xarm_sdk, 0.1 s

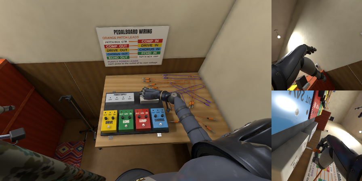R 581 -290 105, 93 0 -36, 1 100 4, 1, tips 18 35 106, 19 57 108, 7 45 63, -10 43 55, -22 42 51. L 521 285 436, 87 0 -50, -50 0 -87, 96, tips 15 12 123, 21 -106 124, 4 -106 125, -13 -107 122, -28 -104 102. Base. Head -23 51. Camera 120 -30 748, 58 -25 -77, -40 -92 0
right.set_servo_cartesian([580.7, -289.6, 104.8, 173.9, 68.6, 173.5])
right.set_gripper_position(12)
right.move_thumb(18.0, 34.8, 105.5)
right.move_index(18.8, 56.9, 108.1)
right.move_middle(6.8, 45.4, 62.6)
right.move_ring(-10.2, 43.2, 55.3)
right.move_little(-22.0, 41.6, 50.6)
left.set_servo_cartesian([521.0, 284.9, 435.9, -119.9, -0.1, -90.1])
left.set_gripper_position(850)
left.move_thumb(15.1, 12.0, 123.1)
left.move_index(21.1, -105.7, 124.2)
left.move_middle(4.0, -106.2, 125.3)
left.move_ring(-12.5, -106.9, 121.5)
left.move_little(-28.1, -104.4, 102.2)
base.move(0.0, 0.0, 0.0)
head.move(-23.3, 50.7)

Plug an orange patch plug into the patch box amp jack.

right.set_servo_cartesian([583.2, -289.1, 104.2, 174.0, 68.7, 173.6])
right.set_gripper_position(0)
right.move_thumb(20.1, 43.8, 102.0)
right.move_index(20.8, 46.9, 103.0)
right.move_middle(6.8, 45.4, 61.6)
right.move_ring(-10.1, 42.9, 55.8)
right.move_little(-22.0, 42.6, 49.7)
left.set_servo_cartesian([520.8, 285.0, 435.8, -119.9, -0.1, -90.1])
